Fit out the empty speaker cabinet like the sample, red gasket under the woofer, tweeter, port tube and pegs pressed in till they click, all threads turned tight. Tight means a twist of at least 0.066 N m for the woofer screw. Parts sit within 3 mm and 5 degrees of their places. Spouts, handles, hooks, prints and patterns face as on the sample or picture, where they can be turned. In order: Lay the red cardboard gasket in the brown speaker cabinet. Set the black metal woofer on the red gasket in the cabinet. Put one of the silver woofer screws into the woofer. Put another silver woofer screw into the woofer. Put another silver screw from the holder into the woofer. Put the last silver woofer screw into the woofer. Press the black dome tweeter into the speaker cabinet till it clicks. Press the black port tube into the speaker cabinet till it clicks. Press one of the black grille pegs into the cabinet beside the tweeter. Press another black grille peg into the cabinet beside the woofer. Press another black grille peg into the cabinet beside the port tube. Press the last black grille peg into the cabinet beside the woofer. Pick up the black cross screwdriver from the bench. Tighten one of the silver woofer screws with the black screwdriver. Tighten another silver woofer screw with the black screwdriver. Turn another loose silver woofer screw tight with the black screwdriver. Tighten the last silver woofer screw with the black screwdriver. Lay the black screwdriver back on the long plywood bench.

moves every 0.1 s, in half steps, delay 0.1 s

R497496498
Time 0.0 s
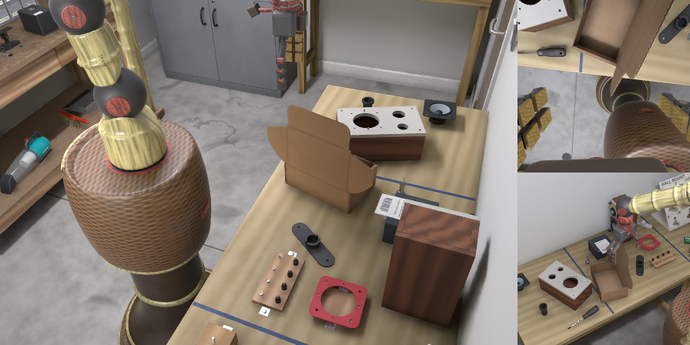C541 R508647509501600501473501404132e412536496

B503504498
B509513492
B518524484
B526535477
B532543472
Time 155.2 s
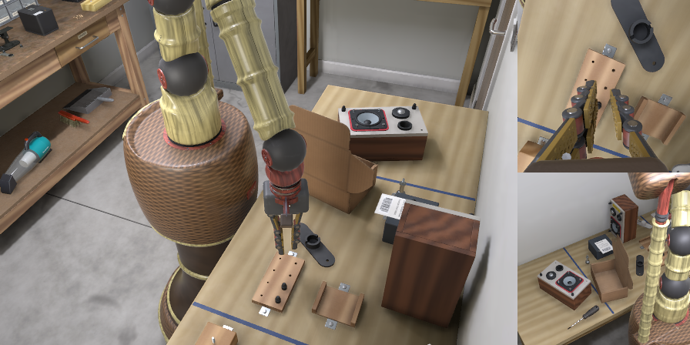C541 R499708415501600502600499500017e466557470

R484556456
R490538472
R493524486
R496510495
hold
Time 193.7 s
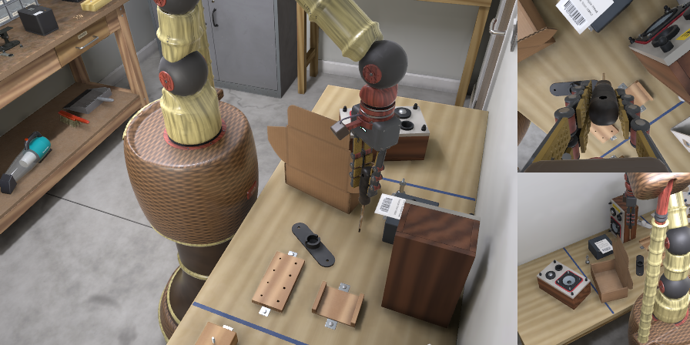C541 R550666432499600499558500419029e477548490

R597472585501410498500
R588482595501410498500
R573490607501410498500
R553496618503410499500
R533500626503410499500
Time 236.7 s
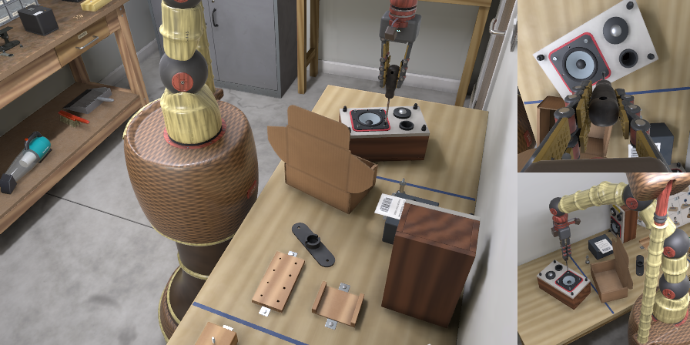C541 R580666528500600500577500436029e486549522

R497506498500562500500
R496506499500524500500
hold
hold
R494506498501542498500
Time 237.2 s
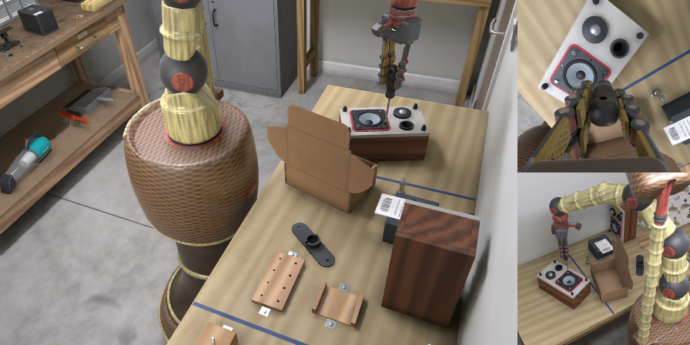C541 R580666528500600500557500418029e486549522

R494506498498586499500
R497506498498610499500
R495506497500616500500
R495506497501614498500
R494506498499600497500
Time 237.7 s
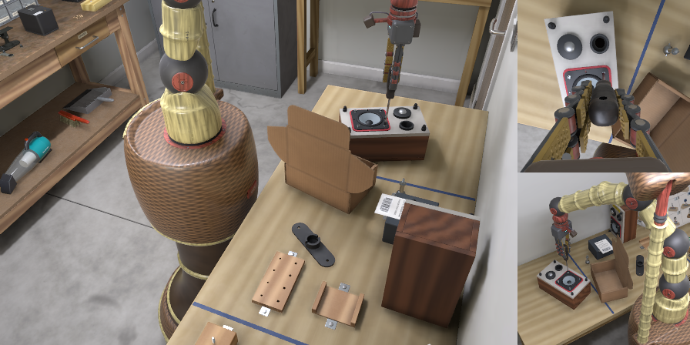C541 R580666528500600500470500405029e486549522

R494506498498562499500
R496506499500524500500
hold
hold
R494506498501542498500
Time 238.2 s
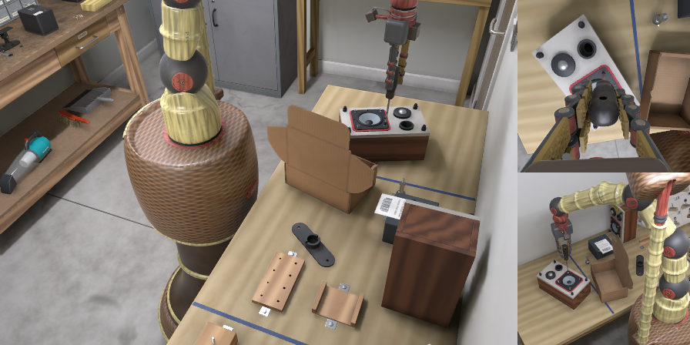C541 R580666528500600500445500416029e486549522

R492506497501586498500
R494506498498610499500
R493506500498616499500
R493506500500614500500
R494506498500600500500
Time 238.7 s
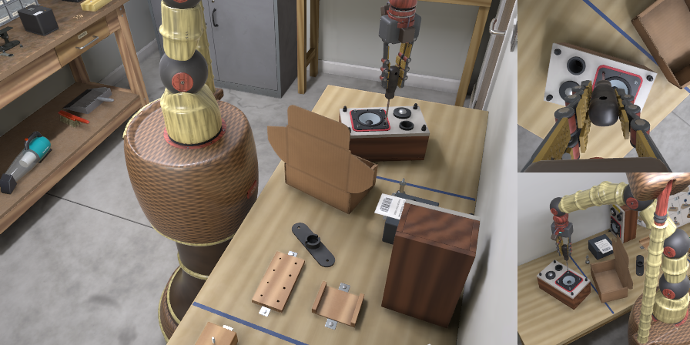C541 R579666528500600500400500492029e486549522

R494506498500562500500
R494506498500526500500
hold
hold
R496506499500540500500
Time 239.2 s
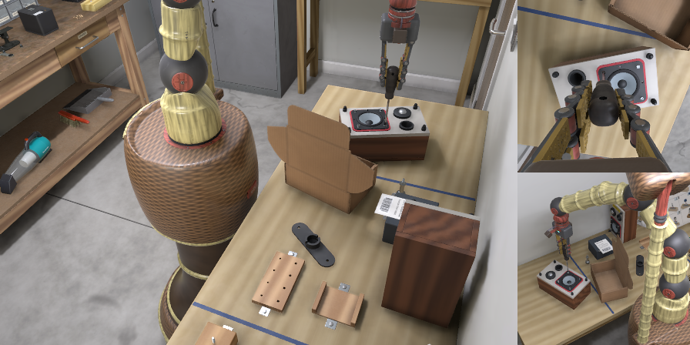C541 R579666528500600500402500519029e486549522

R496506499500582500500
R496506499498608499500
R494506501498618499500
R494506501498614499500
R494506501499600497500
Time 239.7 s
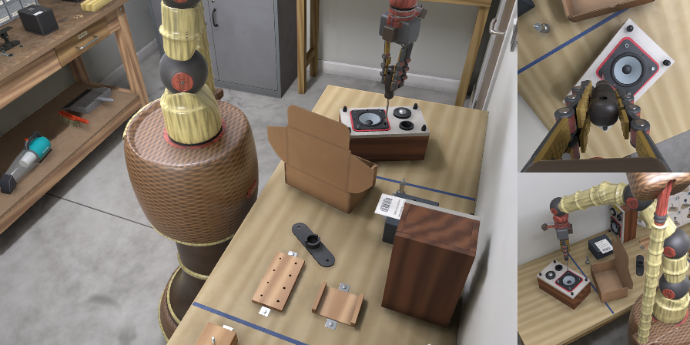C541 R579666528500600500453500588029e486549522

R494506498501562498500
R494506498500526500500
hold
hold
R494502498502500501500
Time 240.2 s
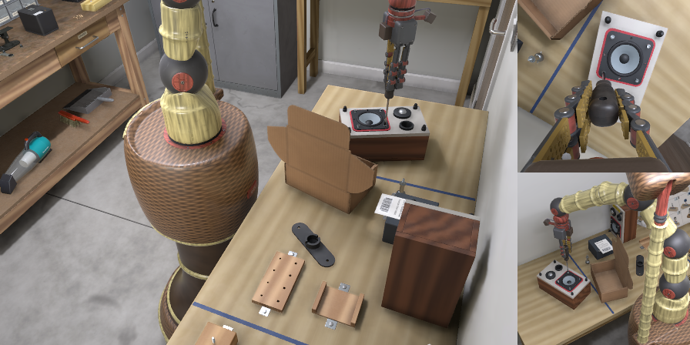C541 R579666528500600500477500597029e486549522

R494498498502494501500
R494488498
R494476501500490500500
R493468503499458502500
R492472504500420500500
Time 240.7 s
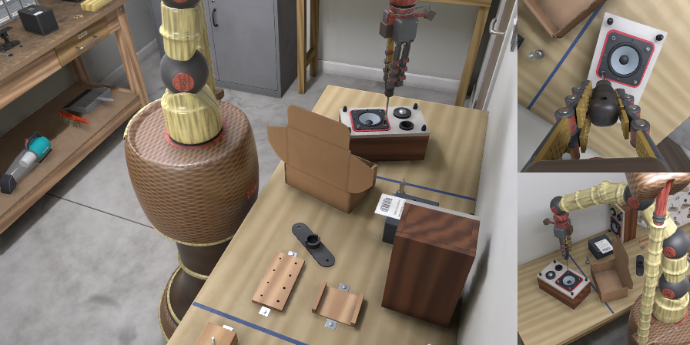C541 R579662528500600500462500592029e484548522

R489480505502402501500
R488482507502398501500
R487486508502398501500
R487488513502398501500
R484488513500396500500
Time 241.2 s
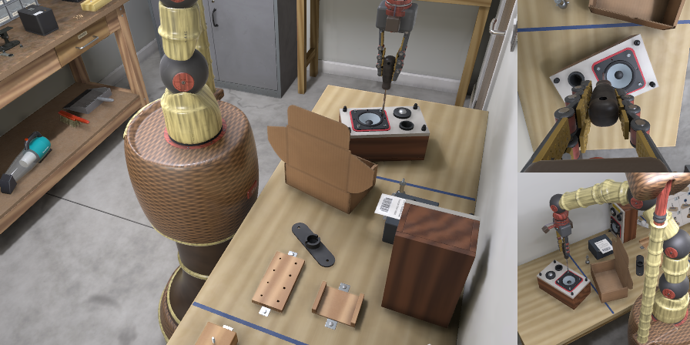C541 R576659531499600500403499524029e481546522

R485488512500396500500
R485490512502396501500
R485492512502396501500
R487492513502398501500
R484494513502398501500
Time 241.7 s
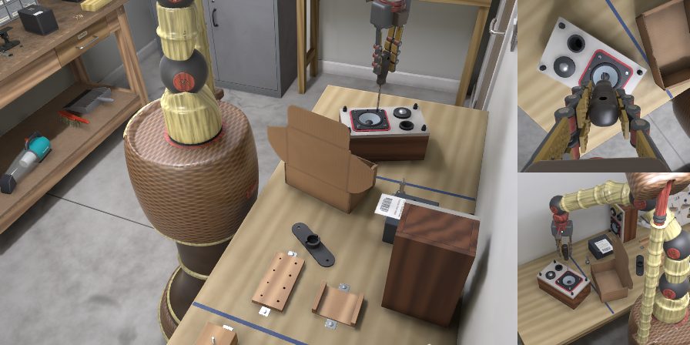C541 R573657534500600500424500435029e478545523

R484494513502396501500
R484494513500396500500
R484492513500396500500
R484494513502396501500
R484496513502398501500
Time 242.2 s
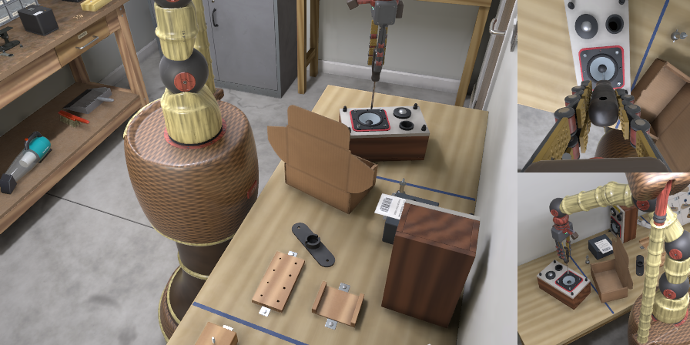C541 R570657538500600500510500401029e475544524

R485496512502398501500
R484496513500396500500
R484496513500396500500
R484496513502396501500
R484498513502396501500
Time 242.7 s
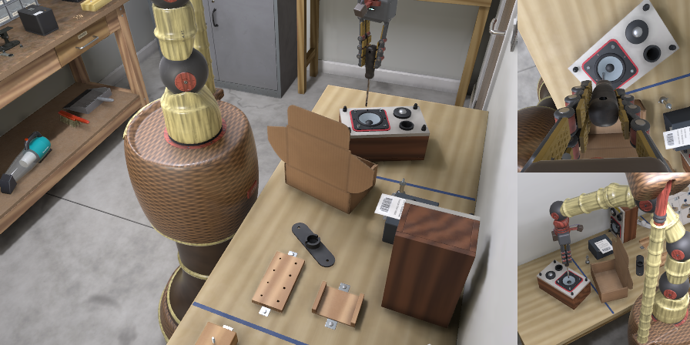C541 R566657542500600500587500451029e472543525

R485500512502396501500
R484502513502398501500
R484502513502398501500
R485502512501396498500
R486502510501396498500
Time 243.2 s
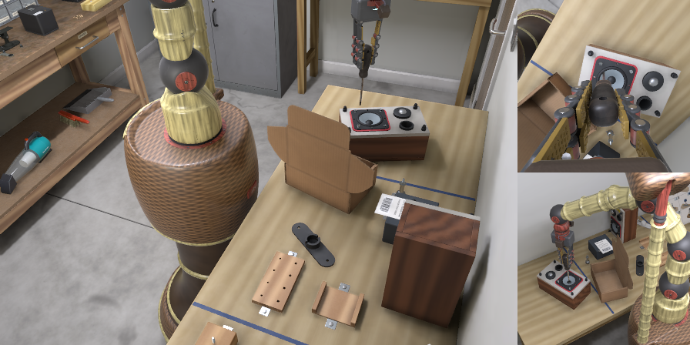C541 R563658546500600500590500543029e470543526

R486506510502396501500
R486510510502396501500
R490512508502400501500
R492510504500410500500
R493508503500424500500
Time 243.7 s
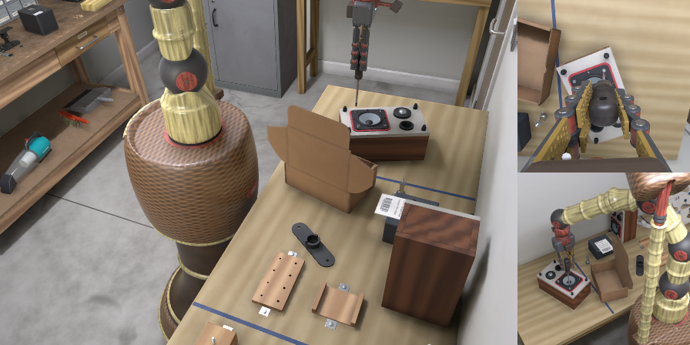C541 R561661548500600500520500598029e470543527

R494504501500454500500
hold
hold
R497496498
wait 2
R497504498
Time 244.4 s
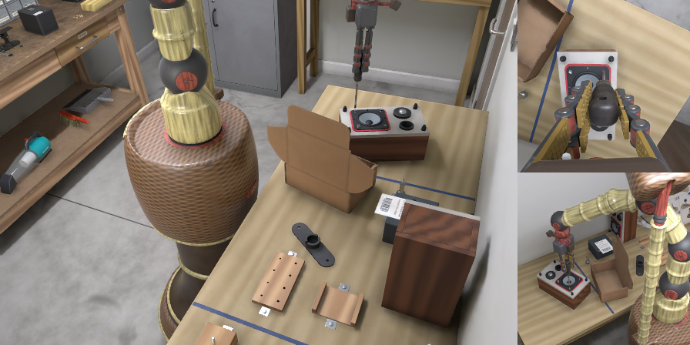C541 R560662549500600500500500600029e471543527

R496512499
R496514499
R497510501501504498500
R497508498500526500500
R497508498500556500500
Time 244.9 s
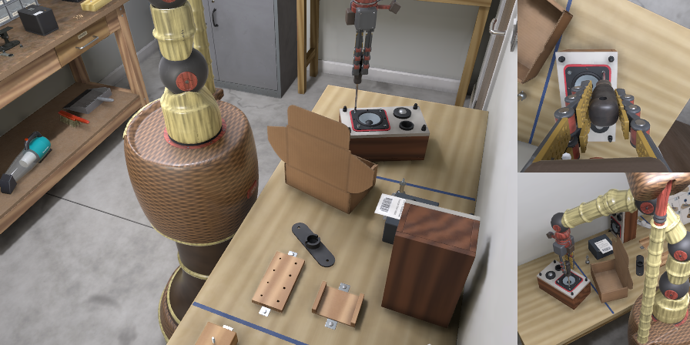C541 R560664549500600500504500600029e472544527

R497508498500588500500
R497508498500610500500
R497508498498620499500
R496508499498622499500
R496508499498622499500e512498503
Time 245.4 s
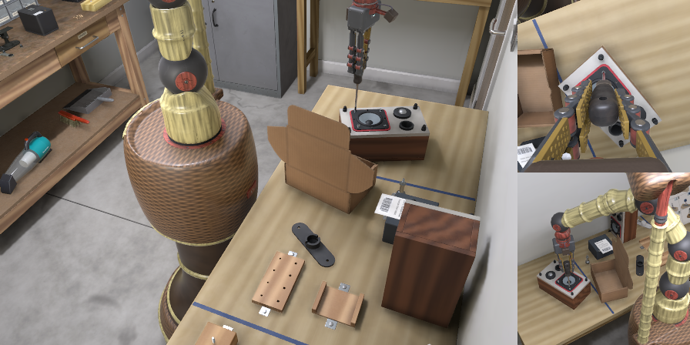C541 R561665549500600500580500560029e472544527

R497508498499624497500
R495508497501624498500
R495508497500622500500
R497508498498622499500
R497508498498622499500
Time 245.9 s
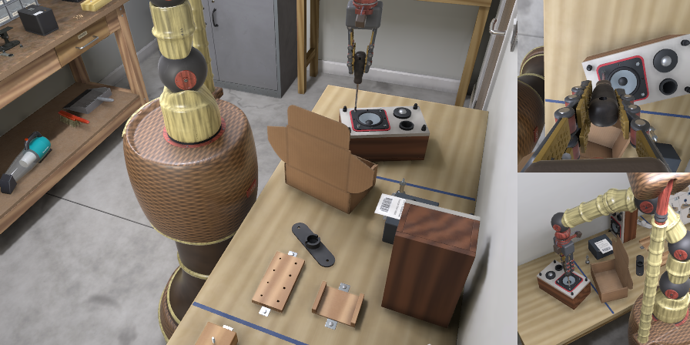C541 R561665549500600500589500454029e473543527

R495508497498624499500
R495508497499624497500
R494508498499622497500
R494508498498622499500
R494510498500622500500
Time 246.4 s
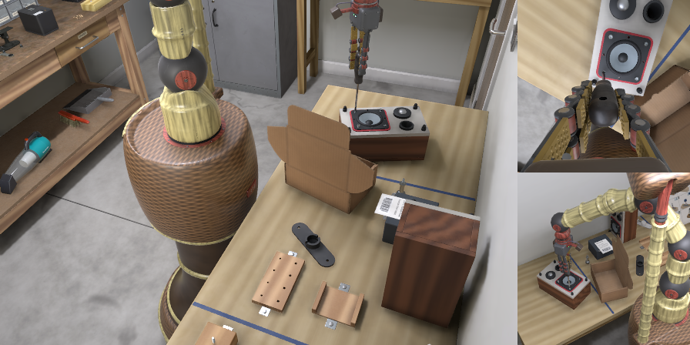C541 R561665549500600500497500400029e472543527

R495510497500624500500
R494510498500624500500
R494510498498622499500
R494510498498622499500
R494510498498622499500
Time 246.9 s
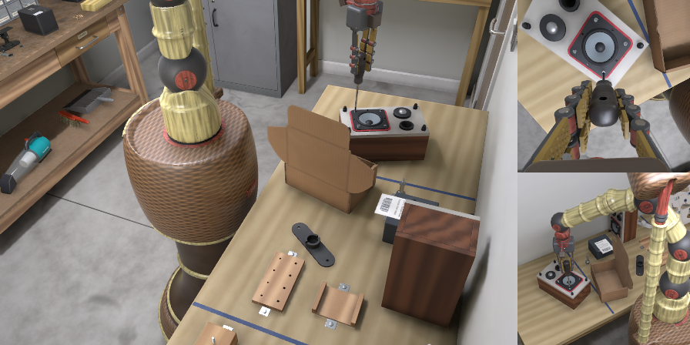C541 R561665548500600500409500459029e473543527

R494510498500624500500
R494510498500624500500
R494510498498622499500
R493510500498618499500
R496510499498602499500
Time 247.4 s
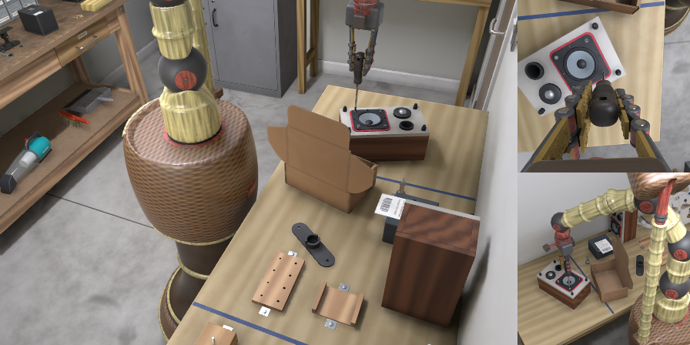C541 R561665549500600500424500564029e472543527

R496510499500578500500
R496510499500542500500
R494510498501516498500
hold
hold
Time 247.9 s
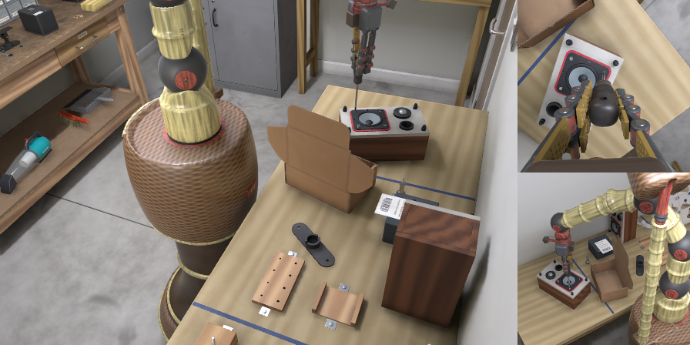C541 R561665549500600500461500592029e472543527

R496498499
R496490499500494500500
R496488499502462501500
R494488498502426501500
R495492497500400500500
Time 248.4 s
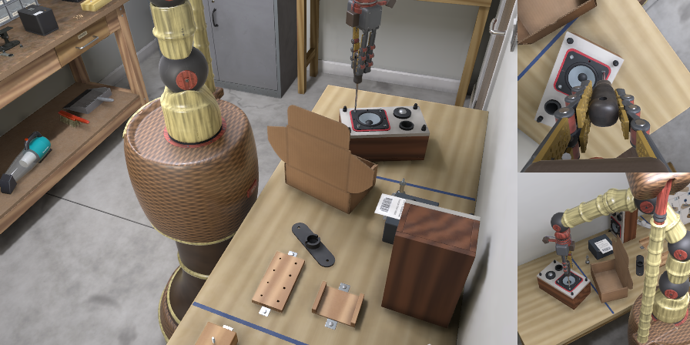C541 R561664549500600500444500583029e471543527

R497496498500386500500
R497496501502380501500
R497496501502380501500
R497496498502380501500
R495496497500378500500
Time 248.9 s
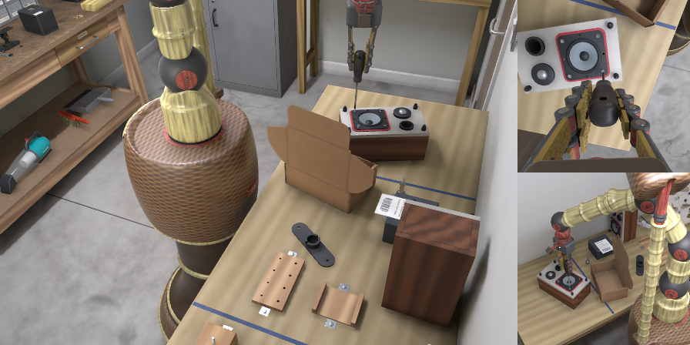C541 R560663549500600500400500492029e471543527

R497496498500378500500
R496496499500380500500
R498498499502380501500
R498498499502378501500
R498496499500378500500
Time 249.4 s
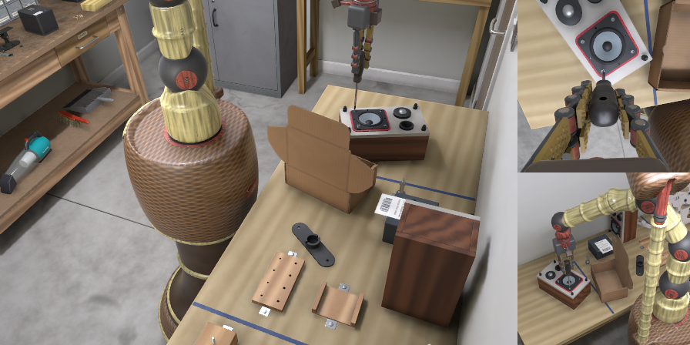C541 R560664549500600500463500407029e471543527

R497496498500378500500
R497496498500378500500
R497496498502380501500
R498496499500380500500
R498496499500378500500
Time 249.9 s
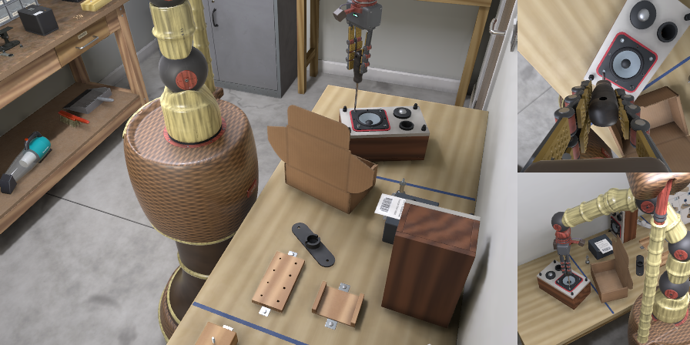C541 R560663548500600500568500427029e471543527

R497496501500378500500
R497496501502380501500
R497496501500392500500
R497498498500408500500
R497506498500444500500
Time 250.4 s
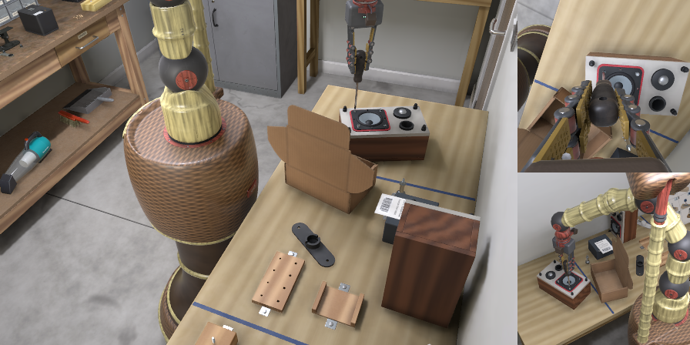C541 R561664549500600500597500523029e471543527

R497514498500486500500
R496512499500536500500
R496508499500574500500
R496508499500600500500
R497508498500616500500
